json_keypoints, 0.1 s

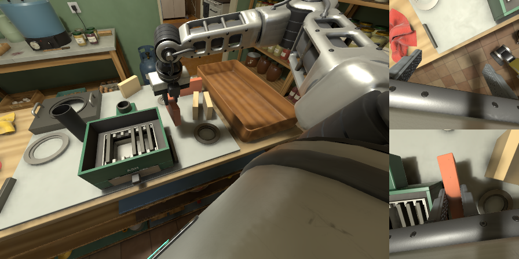R 470 -232 156, 29 -7 -95, -24 -97 0, 24. L 407 238 290, 26 0 -97, -84 -50 -23, 110. Base. Head -38 50. Camera 101 -48 473, 50 -40 -77, -62 -78 0
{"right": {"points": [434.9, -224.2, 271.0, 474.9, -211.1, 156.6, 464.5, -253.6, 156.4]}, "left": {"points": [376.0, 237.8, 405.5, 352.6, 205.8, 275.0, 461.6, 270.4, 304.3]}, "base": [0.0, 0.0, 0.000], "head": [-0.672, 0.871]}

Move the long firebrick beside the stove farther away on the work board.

{"right": {"points": [437.3, -222.4, 312.0, 474.7, -220.9, 197.5, 470.0, -240.3, 197.5]}, "left": {"points": [375.5, 237.9, 405.1, 352.1, 205.9, 274.5, 461.0, 270.4, 303.8]}}
